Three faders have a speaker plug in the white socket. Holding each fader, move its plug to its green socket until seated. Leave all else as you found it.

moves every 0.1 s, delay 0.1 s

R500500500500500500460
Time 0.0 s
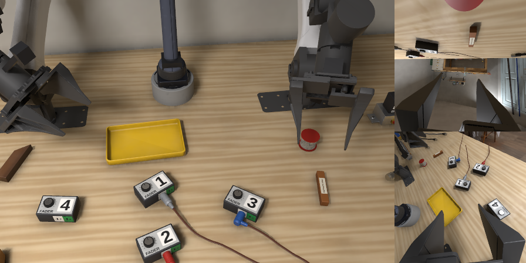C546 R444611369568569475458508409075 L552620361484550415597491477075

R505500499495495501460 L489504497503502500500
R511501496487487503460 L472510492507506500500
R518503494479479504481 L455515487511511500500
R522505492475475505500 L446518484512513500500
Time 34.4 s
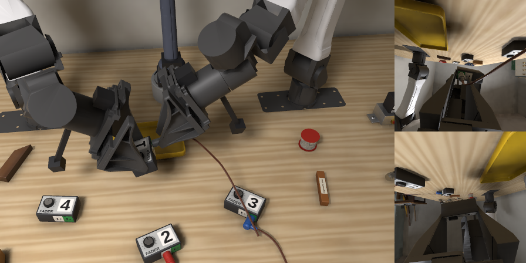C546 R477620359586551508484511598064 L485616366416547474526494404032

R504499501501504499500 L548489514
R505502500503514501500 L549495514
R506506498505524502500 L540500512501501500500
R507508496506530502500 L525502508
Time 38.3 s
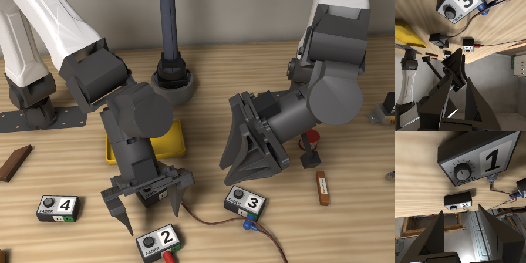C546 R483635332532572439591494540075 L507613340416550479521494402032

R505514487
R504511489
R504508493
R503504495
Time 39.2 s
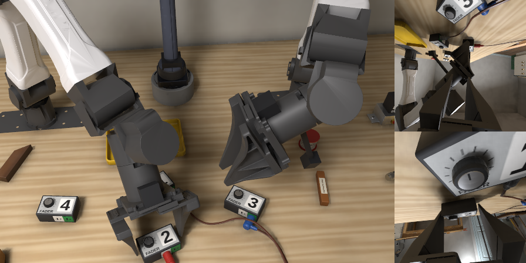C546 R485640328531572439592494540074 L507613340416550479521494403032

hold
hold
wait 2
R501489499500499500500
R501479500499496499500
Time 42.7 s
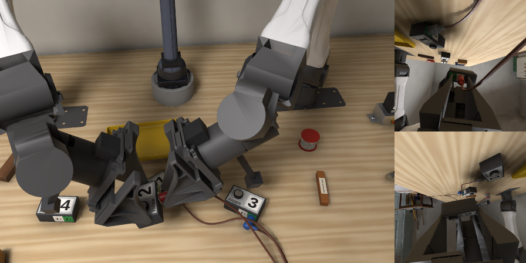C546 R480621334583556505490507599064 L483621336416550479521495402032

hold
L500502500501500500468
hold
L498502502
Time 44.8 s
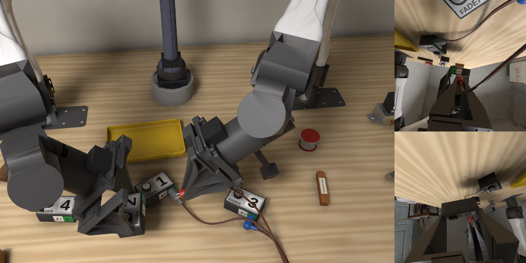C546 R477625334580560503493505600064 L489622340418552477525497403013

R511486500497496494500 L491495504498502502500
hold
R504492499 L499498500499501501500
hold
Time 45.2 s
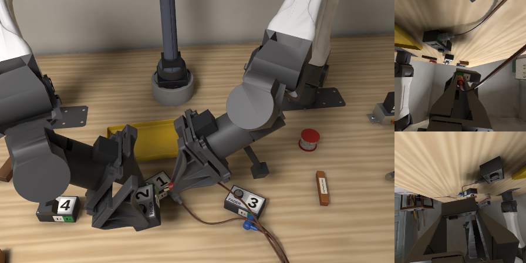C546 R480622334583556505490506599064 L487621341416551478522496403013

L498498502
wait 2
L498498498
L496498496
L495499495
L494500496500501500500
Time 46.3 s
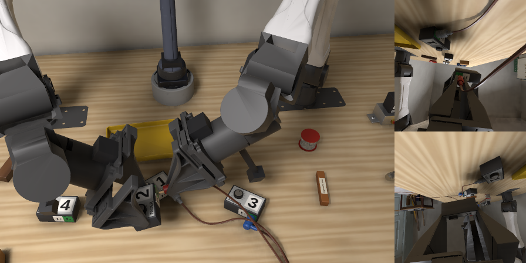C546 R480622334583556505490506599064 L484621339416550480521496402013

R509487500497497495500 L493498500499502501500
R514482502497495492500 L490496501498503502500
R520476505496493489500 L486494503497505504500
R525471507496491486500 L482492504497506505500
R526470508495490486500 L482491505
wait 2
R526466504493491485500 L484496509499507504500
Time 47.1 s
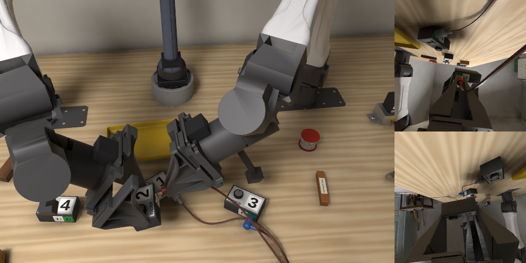C546 R480622334583556505489507599064 L484621339416550480520496402013

R527462500491491484500 L486501514502507503500
R528461499490491483500 L487503517503506503500
R528460499 L488505518504507503500
R528459497490490483500 L488507520505507502500
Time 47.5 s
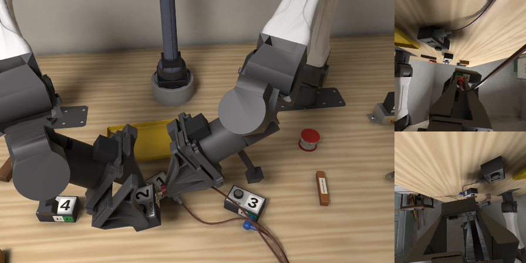C546 R480621334583555504490508599064 L484621340415550481520496402013

R527459496489491484500 L489508520505507501500
L490509520
L490509519
R526463497491492485500 L489506516504506502500
R525465499492492485500 L488503512503506502500
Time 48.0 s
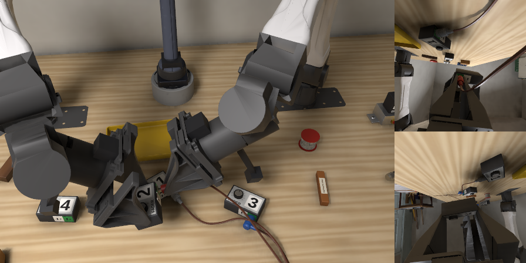C546 R481621334583555505489508599064 L484621340415549481520496402013

R525466500493491485500 L487501510501506502500
R525468501 L487499508
R524468502494492486500 L487499508501505503500
R524469502494492486500
hold
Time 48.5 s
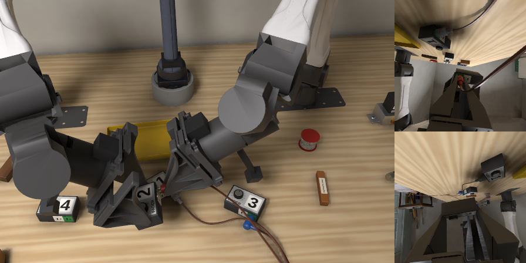C546 R481621334584555505489509599064 L483621340415549480520496402013

hold
R531462508494488483500 L480492506496507505500
R538454514494484479500 L472486504493509507500
R548439524493478472500 L462480508491513510500
R557424533492472465500 L452476512490516513500
R560419539492469463500 L448474514489518514500
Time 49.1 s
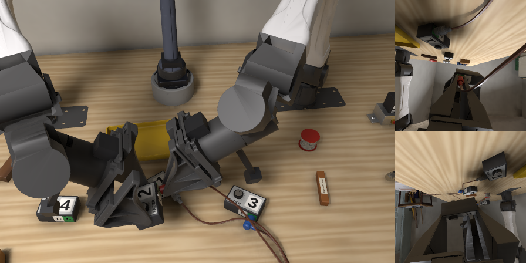C546 R482619334585553505488510599064 L482620339415548480519494402013

R562414543491466461500 L445473515488519515500
R562413544 L445473515
hold
hold
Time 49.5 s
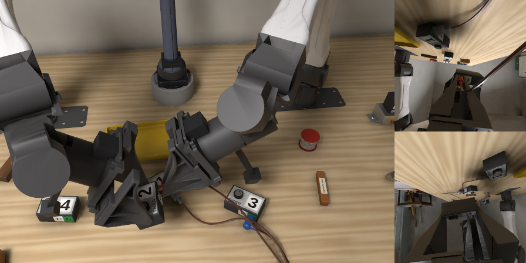C546 R483619334585553505488511599064 L482620339415548480519494402013

L446472516
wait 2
R546438531494475471500 L460480510492514511500
R530462517496485481500 L474488505495508506500
R515481509499493491500 L487495502498504503500
R502495501501500498500 L498500499500500500500
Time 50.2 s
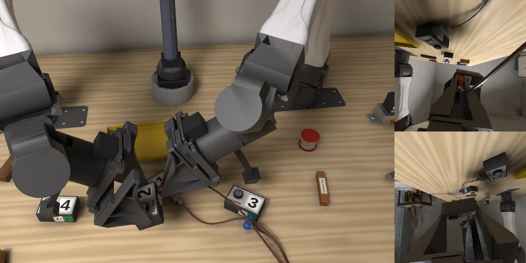C546 R481620334584554505487511599064 L482621339415549479520494402013

R496502499501503501500 L503502498501499499500
R492505497501504503500 L506503497502498498500
R493505497501503503500
hold
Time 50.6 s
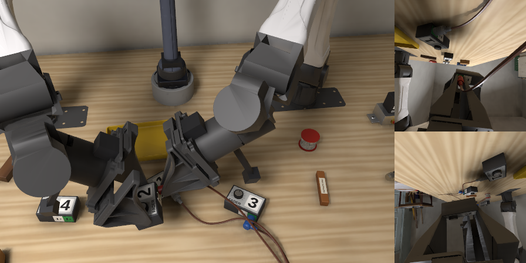C546 R480620333583555504489510599064 L483621339416550479521494402013

R500500500500501500500 L500502500500499500500
R504496501500499498500 L497500500500500501500
R504495500 L498500499
hold
hold
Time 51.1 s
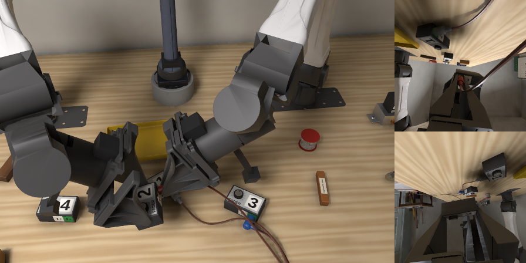C546 R481620334583555504489509599064 L483621339416550479521495402013

R503495499499499498500 L499500499499500500519
hold
hold
R504495500
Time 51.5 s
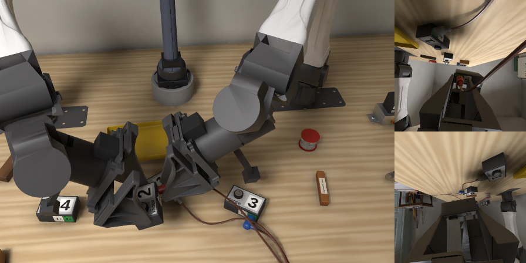C546 R481620334583555504489509599064 L483621339416550479521494402032

L503496500
L512490503
L521483507500499500500
L530479508501495500500
R504497498500505499500 L537482509503491499500
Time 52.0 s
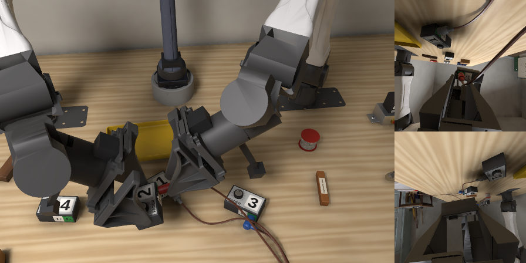C546 R481620334583555504489509599064 L490616341417550477524495403032

R506500496503516500500 L544488511504486497500
R506505495505526501500 L546493511505483496540
R506507494506532502500 L541496510506483496540
R506507492506536502500 L531498508505487497539
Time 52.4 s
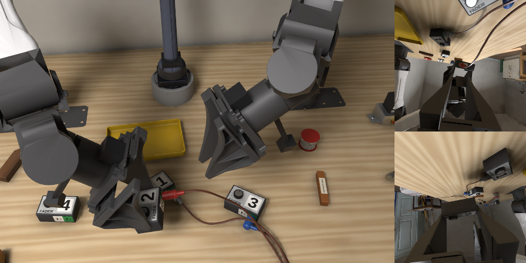C546 R482624332579559484518502598064 L506612344425555464542498409058

R507507491506537502500 L519499505503492498500
R507507492506537502500 L510500503
R507506492505537502500
R506508492505536502500
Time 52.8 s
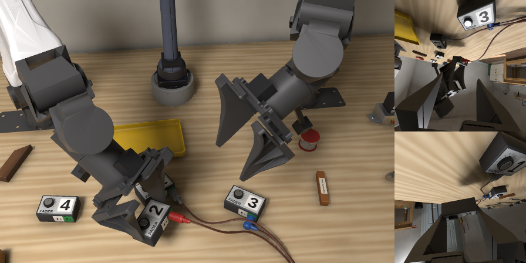C546 R483627330563565458558496581064 L510611345428557461547500412075

R505511492506536503500
R505513492505531502500
R505516494503523501500
R505519495502514500500
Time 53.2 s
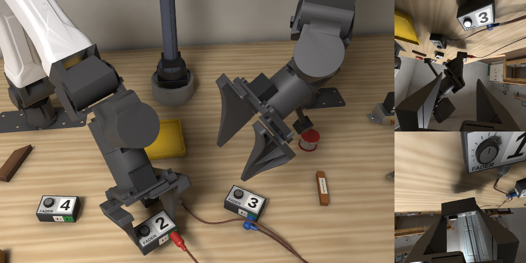C546 R484633328537572441587495548064 L510611345428557461547500412075

R504519496501507499500
R504513496499503499500
R504506498
R502503498499500499511
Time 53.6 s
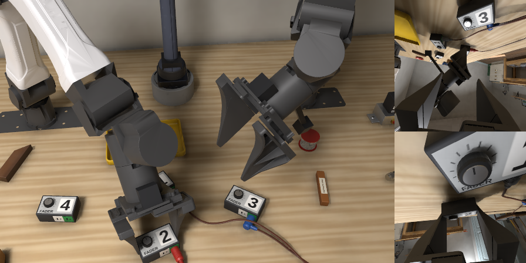C546 R485640327531573439591494540064 L510611345428557461547500412075

hold
hold
hold
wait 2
R499493502
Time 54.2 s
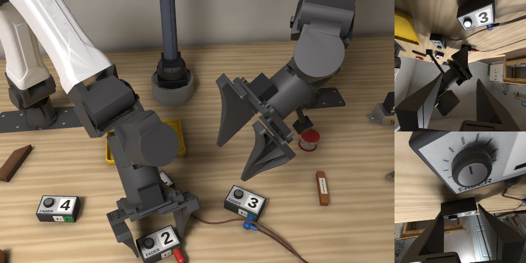C546 R485640327532572438591494540075 L510611345428557461547500412075

R497483504
R491473504498500500500
R485466503495499499500
R477464503491498498500
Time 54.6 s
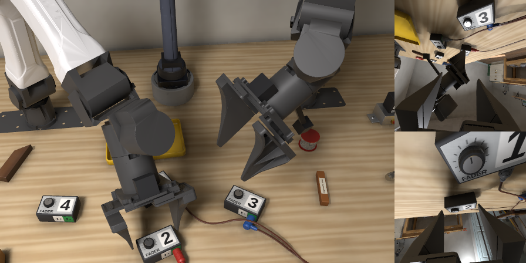C546 R481630329533570436591495541075 L510611345428557461548500412075

R466469502488497498500
R462476502488497498500
R467483502490497499500
R479490502493498499500
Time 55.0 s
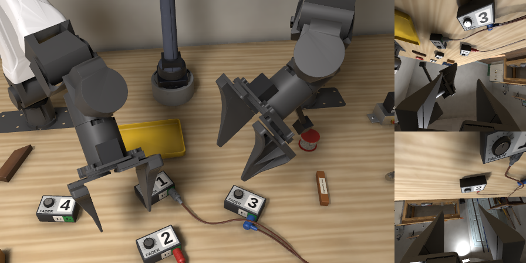C546 R468621329536559428589500545075 L510611345428557461547500412075

R489495501
hold
hold
hold
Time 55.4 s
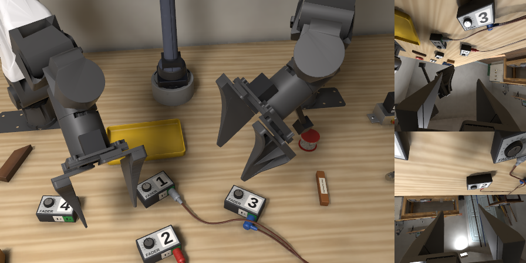C546 R467621329537558428589500545075 L510611345428557461548500412075

hold
hold
hold
hold
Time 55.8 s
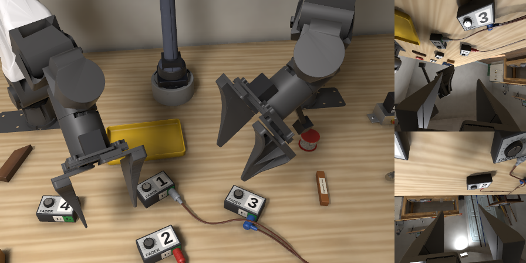C546 R467621329537558428589500545075 L510611345428557461548500412075

hold
hold
hold
hold
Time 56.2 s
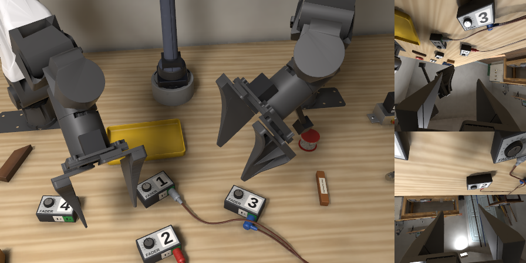C546 R467621329537558428589500545075 L510611345428557461548500412075

done
